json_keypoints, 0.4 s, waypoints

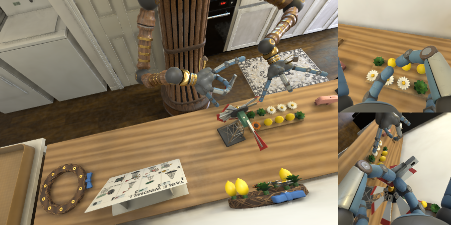R 632 45 1113, 23 93 -30, 95 -14 29, 2, tips 0 -11 163, 140 0 161, 0 10 162, -131 0 169. L 686 394 1009, 90 22 -38, 43 -62 65, 13, tips 0 16 163, 146 0 158, 0 -16 163, -146 0 158. Base. Camera 1043 -287 1754, -47 2 -88, 20 97 -9
{"right": {"points": [604.6, -65.7, 1148.7, 621.9, 47.0, 1109.6, 642.2, 43.9, 1115.8], "thumb": [0.0, -11.0, 162.8], "index": [140.1, -0.1, 160.5], "middle": [-0.1, 10.1, 161.9], "ring": [-131.4, 0.2, 169.4]}, "left": {"points": [578.5, 368.1, 1055.2, 693.4, 383.6, 1019.9, 679.1, 404.3, 998.2], "thumb": [0.0, 16.4, 163.2], "index": [145.5, 0.0, 157.7], "middle": [-0.1, -16.5, 163.2], "ring": [-146.1, 0.1, 157.5]}, "base": [0.0, 0.0, 0.000]}

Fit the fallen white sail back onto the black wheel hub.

{"right": {"points": [599.2, -38.1, 1167.2, 618.6, 79.9, 1153.0, 638.0, 75.2, 1154.6], "thumb": [0.0, -7.8, 159.9], "index": [140.7, -0.1, 159.9], "middle": [-0.1, 5.8, 159.2], "ring": [-131.0, 0.3, 169.9]}, "left": {"points": [578.6, 368.1, 1055.1, 693.5, 383.4, 1019.9, 679.1, 404.4, 998.0], "thumb": [0.0, 15.8, 163.2], "index": [145.5, 0.0, 158.0], "ring": [-145.7, 0.1, 157.6]}, "base": [0.0, -0.1, 0.000]}
